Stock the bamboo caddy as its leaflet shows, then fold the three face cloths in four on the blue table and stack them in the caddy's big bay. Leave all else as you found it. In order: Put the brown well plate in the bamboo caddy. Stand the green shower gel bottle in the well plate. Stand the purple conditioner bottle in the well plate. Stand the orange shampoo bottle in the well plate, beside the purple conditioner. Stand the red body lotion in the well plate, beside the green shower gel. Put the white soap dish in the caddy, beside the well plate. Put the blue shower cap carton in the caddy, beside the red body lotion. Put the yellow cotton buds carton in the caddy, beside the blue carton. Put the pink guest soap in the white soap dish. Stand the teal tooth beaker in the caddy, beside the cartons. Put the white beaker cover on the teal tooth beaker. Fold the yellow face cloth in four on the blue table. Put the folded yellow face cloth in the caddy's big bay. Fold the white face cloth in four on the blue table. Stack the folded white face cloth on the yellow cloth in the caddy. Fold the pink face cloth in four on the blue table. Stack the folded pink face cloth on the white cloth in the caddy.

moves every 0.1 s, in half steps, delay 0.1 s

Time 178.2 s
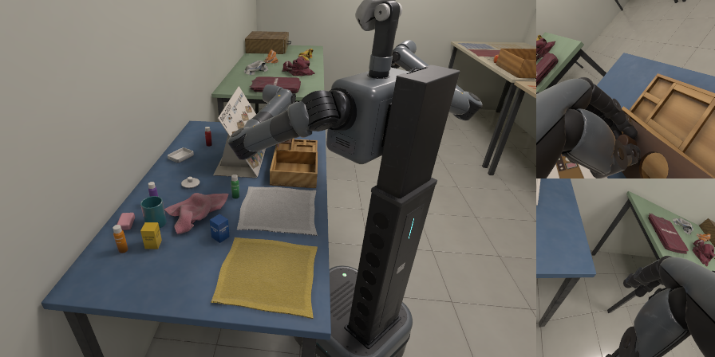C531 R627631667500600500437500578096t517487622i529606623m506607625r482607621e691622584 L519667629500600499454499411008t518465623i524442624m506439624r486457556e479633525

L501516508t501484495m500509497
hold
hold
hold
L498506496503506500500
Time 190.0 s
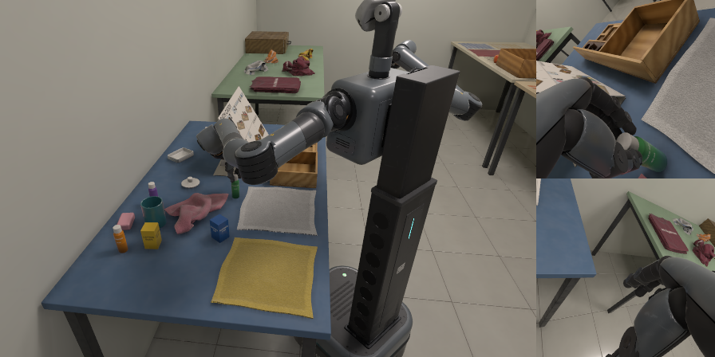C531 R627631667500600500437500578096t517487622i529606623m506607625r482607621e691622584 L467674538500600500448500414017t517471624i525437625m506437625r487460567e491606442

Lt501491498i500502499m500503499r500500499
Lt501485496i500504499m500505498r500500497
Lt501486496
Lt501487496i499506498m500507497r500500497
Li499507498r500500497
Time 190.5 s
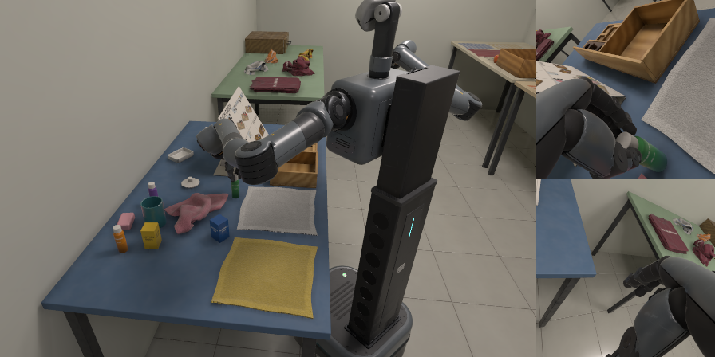C531 R627631667500600500437500578096t517487622i529606623m506607625r482607621e691622584 L467674538500600500448500414015t517468623i525438625m506437625r487460564e491606442

Lr500500497
Lr500500497
hold
Lr500500497
hold
hold
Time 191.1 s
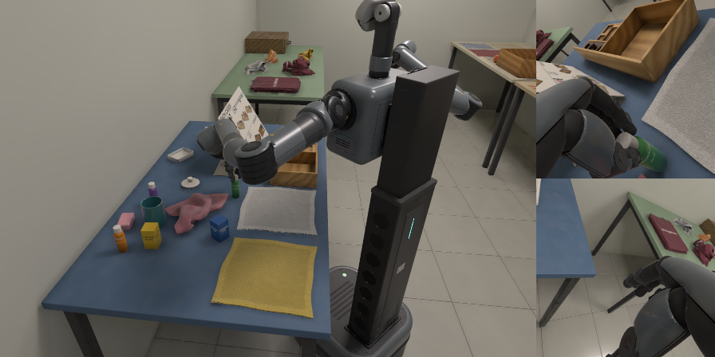C531 R627631667500600500437500578096t517487622i529606623m506607625r482607621e691622584 L467674538500600500448500414015t517468623i525438625m506437624r487460560e491606442

L500484500500502500500r500499498
L502468501
L505454504501504498500
L510446507500508497500r500498499
L522444524500512493500
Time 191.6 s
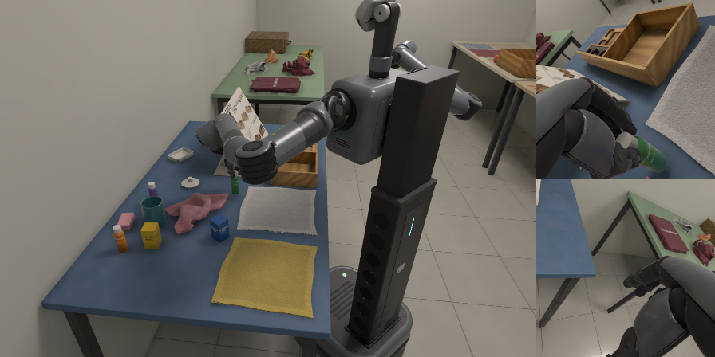C531 R627631667500600500437500578096t517487622i529606623m506607625r482607621e691622584 L468668538500600500447500415015t517468623i525438625m506437624r487459557e492605442

L538450543499514487500e467478528
L548462557499514487500
L550472564501512488500t501486496m500508497
L552476568501510488500t501484495i499508497m500509497
L550478571501510488500t502482494i499509497
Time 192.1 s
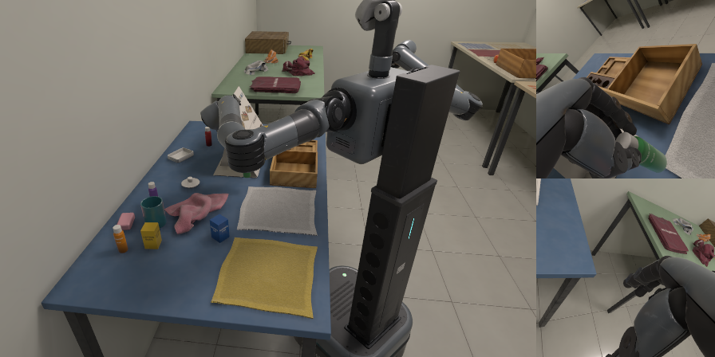C531 R627631667500600500437500578096t517487622i529606623m506607625r482607621e691622583 L478656550509600499437505422014t517468623i525438625m506437624r486457556e483601450

L546478573501510491500m500509496
L542478575502508494500
L538476577503502500500
L535476580504500505500
L534476582503498510500
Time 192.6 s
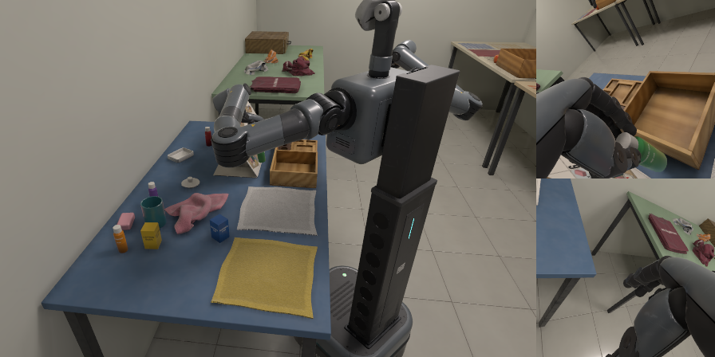C531 R627631667500600501437500578096t517487622i529606623m506607625r482607621e691622584 L491649572514599499432509427014t517468623i525439624m506437624r486457556e471609471

L532476582503498510500
L529480583503498510500
L529484583503498510500
L533488584503498510500
L536492583504496508500
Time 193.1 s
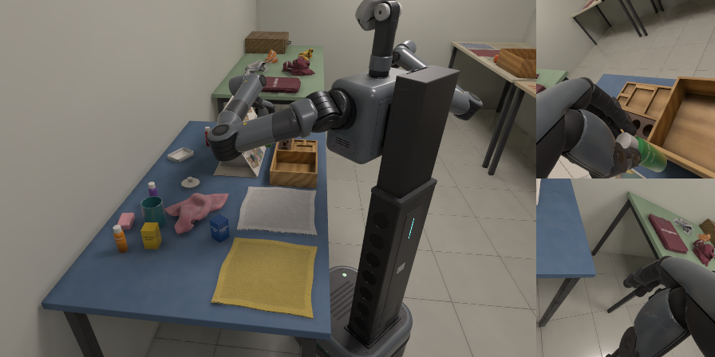C531 R627631667500600501437500578096t517487622i529606623m506607625r482607621e691622583 L499644594505600500433503426014t517468623i525439624m506437624r486457556e466615495

L537498581504486505500
L539504578500478503500
L542508578500474503500
L545512577502474501500
L543518576502474501500
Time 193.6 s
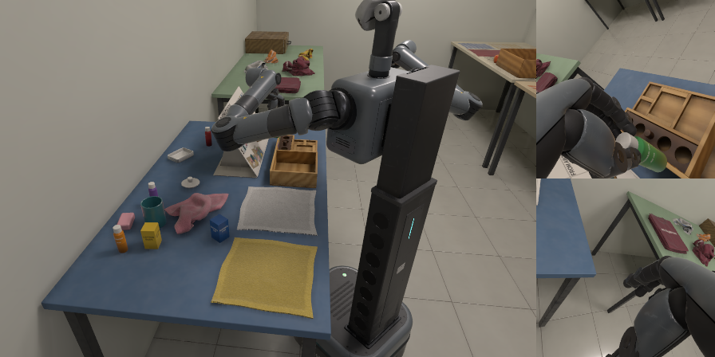C531 R627631667500600501437500578096t517487622i529606623m506607625r482607621e691622583 L510645616501600500445501416014t517468623i525439624m506437624r486457556e469618516

L542522575502474501500
L535526575502472501500
L528530570500472500500
L518536557500478500500
L508538543502486501500
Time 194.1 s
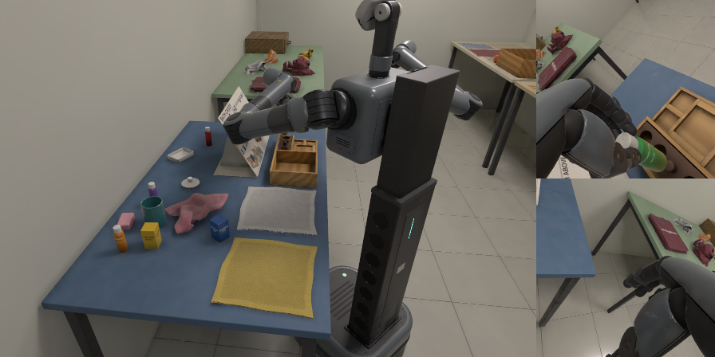C531 R627631667500600500437500578096t517487622i529606623m506607625r482607621e691622583 L519651634501600499465499406014t517468623i525439624m506437624r486457556e475621531

L502534528
L500528517503496500500
L500516510t502485496i499507498m500508497
L500506503t502488497i500505499m500507498
Li500506498
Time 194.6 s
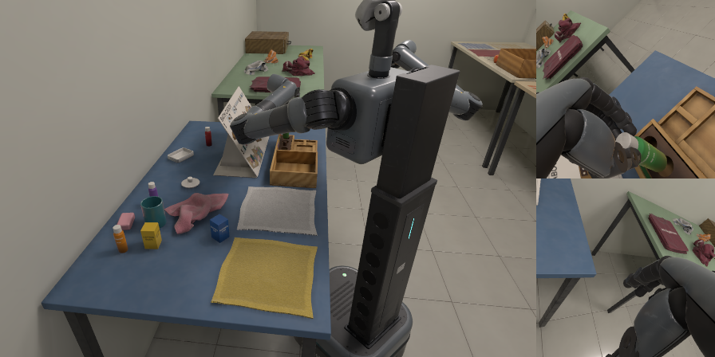C531 R627631667500600500437500578096t517487622i529606623m506607625r482607621e691622583 L520658641501600500472500404014t517468623i525439624m506437624r486457556e480624536

Lm500507497
L498500499
L498504496
L496508495503500500500
L496512495506500499500
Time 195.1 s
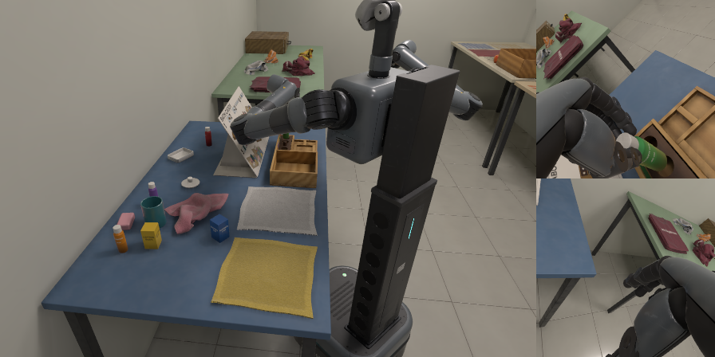C531 R627631667500600500437500578096t517487622i529606623m506607625r482607621e691622583 L520659641501600500472500404014t517469624i525439624m506438624r486457556e479624535

L496514495
L499516494503500500500
L501518498
L500522500501500498500
L500522500
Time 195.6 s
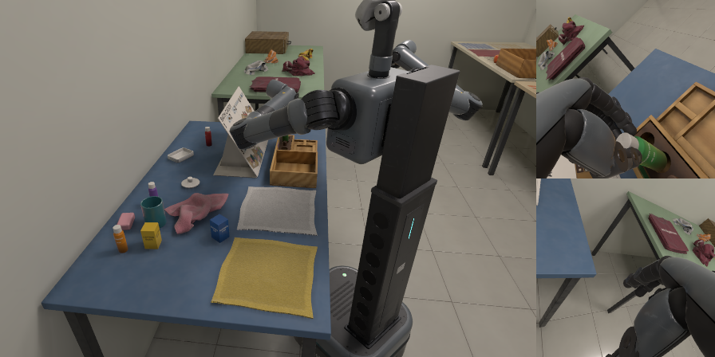C531 R627631667500600500437500578096t517487622i529606623m506607625r482607621e691622584 L519663640501600504472504404014t517469624i525439624m506438624r486457556e479627532

L500520500
L500520500
L500520500
L500518500
L500514500
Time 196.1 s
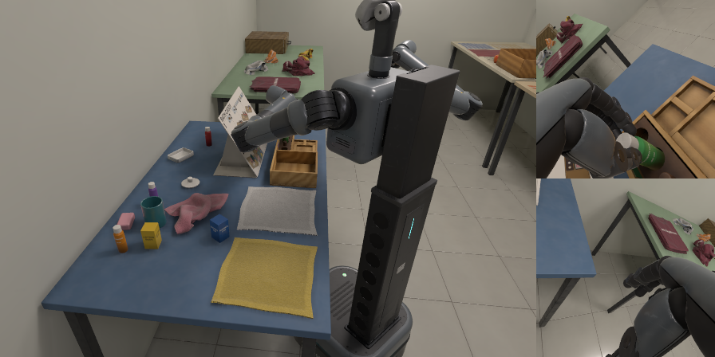C531 R627631667500600500437500578096t517487622i529606623m506607625r482607621e691622583 L519669640502600504472504404014t517469624i525439624m506438624r486457556e480630532

L498512499
L498512499
L500510500
hold
Lt501485495
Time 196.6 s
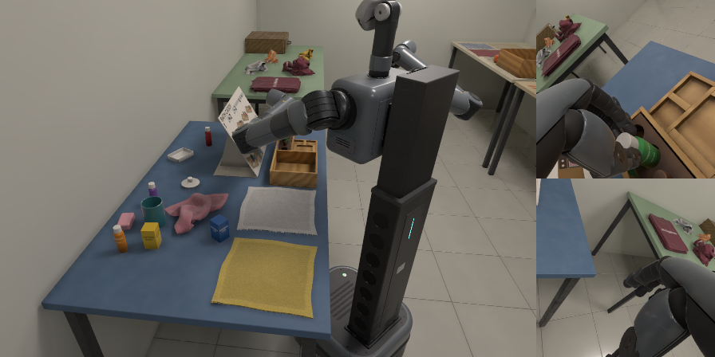C531 R627631667500600500437500578096t517487622i529606623m506607625r482607621e691622583 L519672640502600504472504404014t517469624i525439624m506438624r486457556e481631531

L498504499t501484495i500507498m500508497
Lt501482494i499508497m500509496
Lt501487496i500506498m500507497
Lt500496499i500502499m500502499
Lt500501500i500499500m500499500
Lt500501500i500499500m500499500
Lt500502500i500498500m500498500
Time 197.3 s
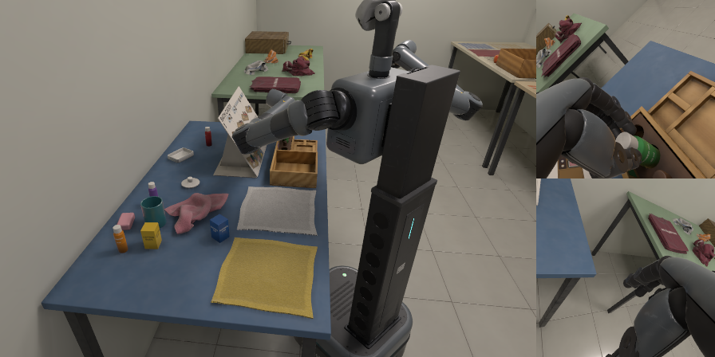C531 R627631667500600500437500578096t517487622i529606623m506607625r482607621e691622583 L519672640502600504472504404017t517470624i525437624m506436624r486457556e481631531

Lt500502500i500498500m500498500
Lt500506500i501494500m500494500r500501502
Lt500510500i501490500m500490500r500501505
Lm500492500r500501505
Lm500496500r500501505
